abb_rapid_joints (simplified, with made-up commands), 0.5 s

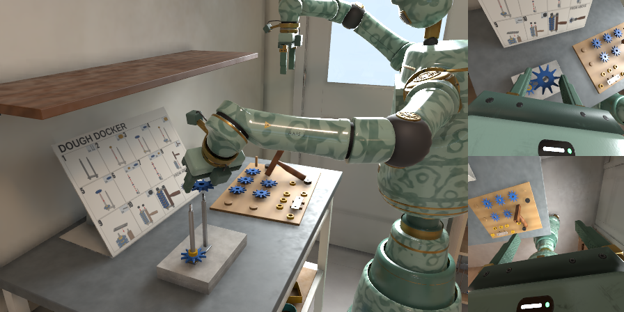R joints 134 23 -107 81 -95 116 -165, 495 -120 361, 0 0 -100, 0 -100 0, 110. L joints 73 81 -60 70 140 -84 149, 513 555 207, 50 -39 -77, -62 -79 0, 55. Torso joints 341. Base. Camera 179 1216 552, 34 -87 -36, -93 -36 -1
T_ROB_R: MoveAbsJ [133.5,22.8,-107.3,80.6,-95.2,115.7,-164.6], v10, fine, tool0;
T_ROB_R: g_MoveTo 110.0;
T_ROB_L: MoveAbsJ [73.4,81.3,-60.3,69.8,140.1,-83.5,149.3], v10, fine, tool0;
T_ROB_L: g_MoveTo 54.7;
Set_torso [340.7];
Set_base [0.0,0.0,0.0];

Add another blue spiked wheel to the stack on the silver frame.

T_ROB_R: MoveAbsJ [133.5,22.7,-107.3,80.5,-95.2,115.7,-164.7], v10, fine, tool0;
T_ROB_L: MoveAbsJ [71.8,79.6,-60.1,62.0,137.9,-79.9,147.2], v100, fine, tool0;
T_ROB_L: g_MoveTo 46.6;
